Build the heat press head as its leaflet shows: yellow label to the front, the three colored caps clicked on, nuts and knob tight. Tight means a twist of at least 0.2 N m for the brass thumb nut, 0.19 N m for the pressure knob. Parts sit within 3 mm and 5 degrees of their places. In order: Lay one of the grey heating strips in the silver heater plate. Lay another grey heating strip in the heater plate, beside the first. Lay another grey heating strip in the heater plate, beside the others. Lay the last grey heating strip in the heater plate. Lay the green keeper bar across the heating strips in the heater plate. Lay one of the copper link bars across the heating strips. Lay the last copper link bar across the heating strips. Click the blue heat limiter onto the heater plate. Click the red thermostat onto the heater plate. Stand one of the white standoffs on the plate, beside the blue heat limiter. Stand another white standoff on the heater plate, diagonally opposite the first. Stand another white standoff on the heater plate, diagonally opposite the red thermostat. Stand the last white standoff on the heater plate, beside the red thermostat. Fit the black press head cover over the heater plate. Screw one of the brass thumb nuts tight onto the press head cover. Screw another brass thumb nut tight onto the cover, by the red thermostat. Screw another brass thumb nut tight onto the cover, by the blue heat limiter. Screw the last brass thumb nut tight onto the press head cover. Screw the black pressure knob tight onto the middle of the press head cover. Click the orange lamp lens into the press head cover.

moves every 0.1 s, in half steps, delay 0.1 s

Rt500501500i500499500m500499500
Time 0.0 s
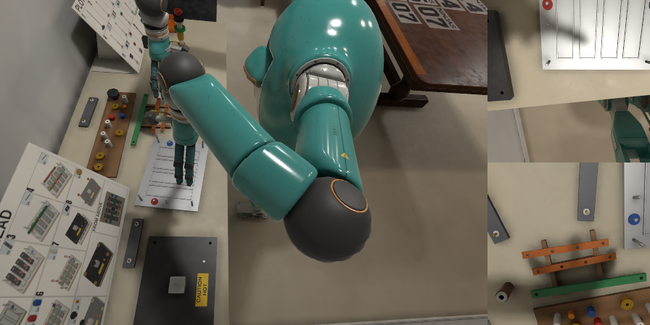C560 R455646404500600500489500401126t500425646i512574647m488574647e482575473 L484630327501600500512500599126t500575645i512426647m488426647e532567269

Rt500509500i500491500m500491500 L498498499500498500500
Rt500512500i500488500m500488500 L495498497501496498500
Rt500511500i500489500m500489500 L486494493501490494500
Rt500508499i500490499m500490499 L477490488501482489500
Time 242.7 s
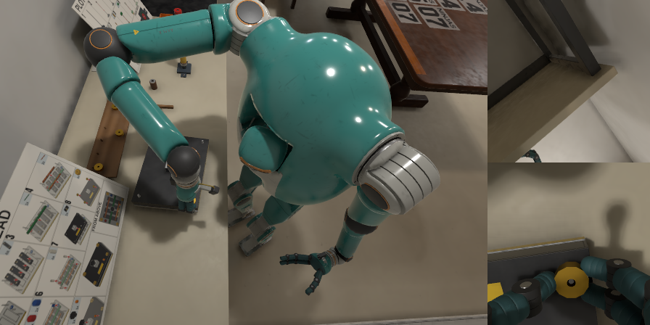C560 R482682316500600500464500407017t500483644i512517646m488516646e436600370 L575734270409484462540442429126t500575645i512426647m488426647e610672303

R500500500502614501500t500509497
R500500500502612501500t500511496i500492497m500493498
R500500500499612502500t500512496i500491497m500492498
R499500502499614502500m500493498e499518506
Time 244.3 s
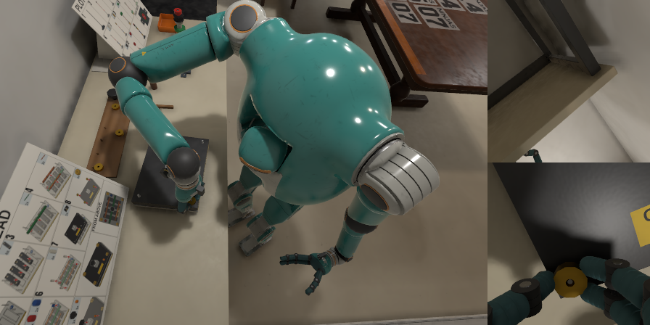C560 R482682315500600500549500587017t500482645i512517646m488516646e439621376 L575734270409484462540442429126t500575645i512426647m488426647e610672304

R498500504502612501500
R498500504502614501500
R500500504501614503500e514528507
R501500503501610503500t500505498
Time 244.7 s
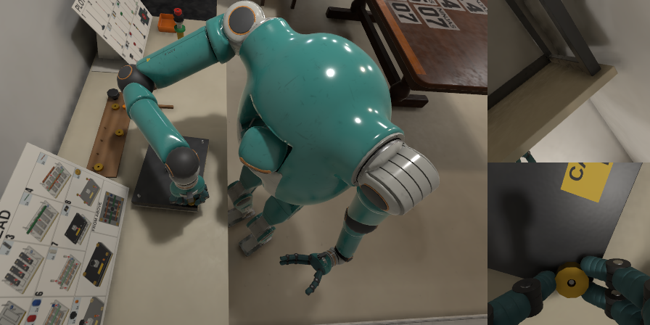C560 R482682315500600500598500521017t500483645i512517646m488517646e441629378 L575734270409484462540442429126t500575645i512426647m488426647e610672304

R501502503500598500500
R501502503500582500500t500504498
R501500503500548500500
hold
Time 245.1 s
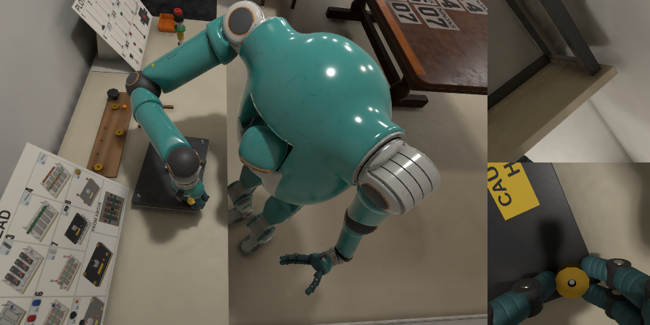C560 R482682315500600500589500455017t500483645i512518646m488517646e445635380 L575734270409484462540442429126t500575645i512426647m488426647e610672303

Rt500507497i500494498m500494498
Rt500508497
Rt500506498i500495498m500495498
R502500501500496500500t500502500i500498500m500498500
R502500501500492500500t500499500i500501500m500501500
R502500501500478500500t500498500i500503500m500503500
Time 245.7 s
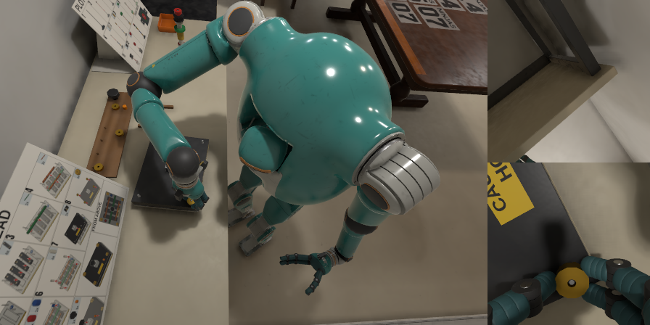C560 R482682315500600500589500454017t500483645i512517646m488517646e445635380 L575734270409484462540442429126t500575645i512426647m488426647e610672303

R500500500500460500500t500496500i500504500m500504500
R500500500500428500500i500504500m500504500
R500500500500402500500
R501498498501390498500
